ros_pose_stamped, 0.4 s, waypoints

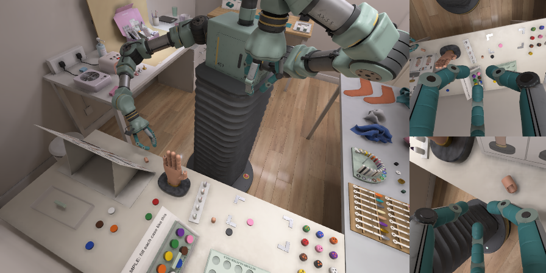R 478 -146 71, -3 65 -76, 1 -76 -65, 32, tips 0 -24 147, 21 12 147, -21 12 147. L 375 251 539, 0 0 -100, -57 82 0, 27, tips 0 22 147, 19 -11 147, -19 -11 146. Base. Camera 839 436 844, -55 -40 -73, -64 77 6
right_pose: {position: {x: 0.4784, y: -0.1463, z: 0.0705}, orientation: {x: -0.938, y: -0.010, z: 0.010, w: 0.345}}
right_gripper: {position: 0.0324}
right_thumb: {thumb_x: 0.0000, thumb_y: -0.0241, thumb_z: 0.1467}
right_index: {index_x: 0.0209, index_y: 0.0118, index_z: 0.1469}
right_middle: {middle_x: -0.0213, middle_y: 0.0121, middle_z: 0.1467}
left_pose: {position: {x: 0.3752, y: 0.2506, z: 0.5392}, orientation: {x: 0.301, y: -0.954, z: 0.001, w: 0.002}}
left_gripper: {position: 0.0275}
left_thumb: {thumb_x: 0.0000, thumb_y: 0.0221, thumb_z: 0.1468}
left_index: {index_x: 0.0186, index_y: -0.0109, index_z: 0.1466}
left_middle: {middle_x: -0.0186, middle_y: -0.0110, middle_z: 0.1465}
base: {forward: 0.0000, left: 0.0000, turn_left: 0.000}

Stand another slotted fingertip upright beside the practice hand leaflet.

right_pose: {position: {x: 0.5154, y: -0.1795, z: 0.0378}, orientation: {x: -0.874, y: 0.150, z: -0.078, w: 0.456}}
right_gripper: {position: 0.0322}
right_thumb: {thumb_x: 0.0000, thumb_y: -0.0235, thumb_z: 0.1467}
right_index: {index_x: 0.0209, index_y: 0.0125, index_z: 0.1469}
right_middle: {middle_x: -0.0209, middle_y: 0.0128, middle_z: 0.1467}
left_pose: {position: {x: 0.3754, y: 0.2498, z: 0.5393}, orientation: {x: 0.301, y: -0.954, z: 0.000, w: 0.002}}
left_gripper: {position: 0.0280}
left_thumb: {thumb_x: 0.0000, thumb_y: 0.0224, thumb_z: 0.1470}
left_index: {index_x: 0.0187, index_y: -0.0114, index_z: 0.1467}
left_middle: {middle_x: -0.0188, middle_y: -0.0112, middle_z: 0.1466}
base: {forward: 0.0001, left: 0.0000, turn_left: 0.000}
